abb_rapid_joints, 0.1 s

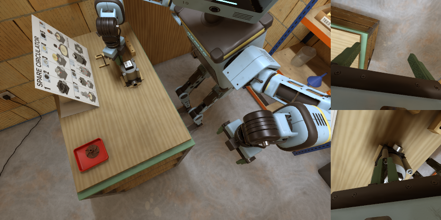R joints 135 33 -98 96 -74 90 115, 511 -146 145, -1 0 -100, -79 -62 1, 9. L joints 60 114 -12 121 119 -98 23, 306 463 231, 0 0 -100, 0 100 0, 110. Torso joints 404. Base. Camera 589 470 838, -21 -36 -91, -89 46 3
T_ROB_R: MoveAbsJ [135.1,32.6,-98.2,96.4,-74.0,90.3,114.7], vmax, fine, tool0;
T_ROB_R: g_MoveTo 8.9;
T_ROB_L: MoveAbsJ [59.5,113.8,-11.8,120.5,119.1,-98.4,23.4], vmax, fine, tool0;
T_ROB_L: g_MoveTo 110.0;
Set_torso [404.1];
Set_base [0.0,0.0,0.0];

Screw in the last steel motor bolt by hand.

T_ROB_R: MoveAbsJ [136.4,32.5,-100.0,96.2,-73.2,89.1,144.1], vmax, fine, tool0;
T_ROB_R: g_MoveTo 0.0;
T_ROB_L: MoveAbsJ [59.3,113.8,-11.6,120.5,119.0,-98.4,23.5], vmax, fine, tool0;
Set_base [0.0,-0.1,0.0];
